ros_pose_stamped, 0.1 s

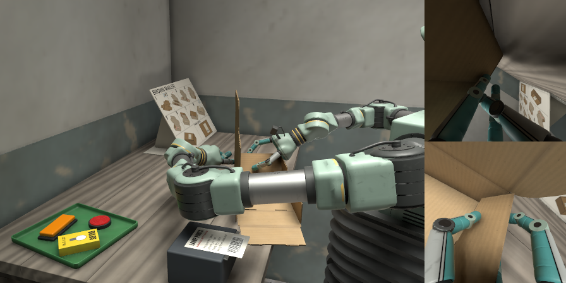R 577 11 873, 55 62 -56, 75 -66 0, 47, tips 0 -37 146, 25 16 147, -24 16 146. L 622 105 886, 23 -90 -36, 33 42 -84, 29, tips 0 -33 130, 13 -12 156, -15 -8 156. Base. Camera -179 844 1286, 73 -62 -29, -65 -76 0
right_pose: {position: {x: 0.5766, y: 0.0108, z: 0.8732}, orientation: {x: -0.805, y: -0.362, z: -0.429, w: 0.191}}
right_gripper: {position: 0.0475}
right_thumb: {thumb_x: 0.0000, thumb_y: -0.0371, thumb_z: 0.1464}
right_index: {index_x: 0.0247, index_y: 0.0157, index_z: 0.1469}
right_middle: {middle_x: -0.0244, middle_y: 0.0156, middle_z: 0.1463}
left_pose: {position: {x: 0.6216, y: 0.1047, z: 0.8860}, orientation: {x: 0.080, y: 0.821, z: -0.533, w: 0.190}}
left_gripper: {position: 0.0294}
left_thumb: {thumb_x: 0.0000, thumb_y: -0.0333, thumb_z: 0.1304}
left_index: {index_x: 0.0126, index_y: -0.0118, index_z: 0.1557}
left_middle: {middle_x: -0.0154, middle_y: -0.0080, middle_z: 0.1557}
base: {forward: 0.0000, left: 0.0000, turn_left: 0.000}

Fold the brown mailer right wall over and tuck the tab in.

right_pose: {position: {x: 0.5773, y: 0.0117, z: 0.8707}, orientation: {x: -0.804, y: -0.363, z: -0.429, w: 0.192}}
right_gripper: {position: 0.0450}
right_thumb: {thumb_x: 0.0000, thumb_y: -0.0366, thumb_z: 0.1463}
right_index: {index_x: 0.0209, index_y: 0.0119, index_z: 0.1468}
right_middle: {middle_x: -0.0267, middle_y: 0.0152, middle_z: 0.1468}
left_pose: {position: {x: 0.6206, y: 0.1026, z: 0.8865}, orientation: {x: 0.080, y: 0.821, z: -0.534, w: 0.189}}
left_gripper: {position: 0.0376}
left_thumb: {thumb_x: 0.0000, thumb_y: -0.0335, thumb_z: 0.1306}
left_index: {index_x: 0.0217, index_y: -0.0209, index_z: 0.1578}
left_middle: {middle_x: -0.0156, middle_y: -0.0081, middle_z: 0.1557}
base: {forward: 0.0001, left: 0.0001, turn_left: 0.000}
